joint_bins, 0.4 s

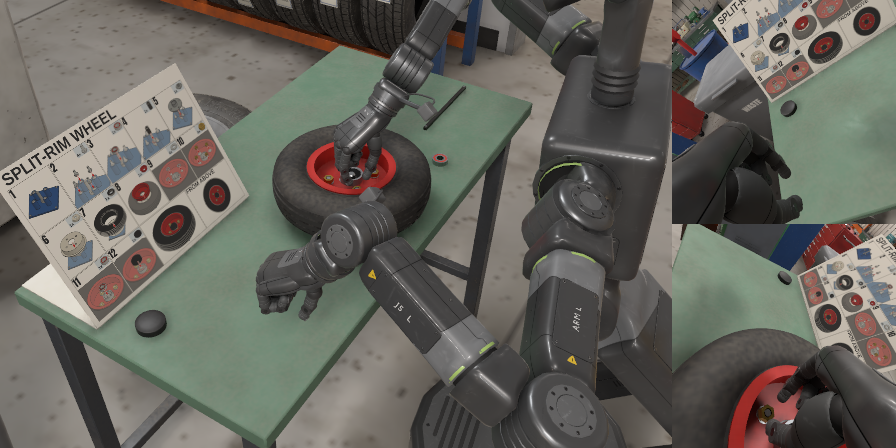R joints 118 26 -112 116 -105 43 -129, 423 25 105, 0 0 -100, 65 76 0, 10, tips 15 29 124, 15 65 125, 7 43 74, -10 40 66, -21 39 60. L joints 118 100 -93 126 82 -75 27, 369 424 166, 0 0 -100, -100 0 0, 10, tips 15 -29 125, 15 -65 126, 6 -43 74, -10 -40 67, -22 -39 59. Torso joints 243. Base. Camera 42 1039 940, 29 -69 -66, -92 -39 0

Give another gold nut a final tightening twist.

126 127 127 127 127 126 126 27 128 128 128 128 128 128 128 128 128 128 128 128 128 128 128 128 128 128 128 128 128 128 26 128 128 128 128 128 128 128 128 128 128 128 128 128 128 128 128 128 128 128
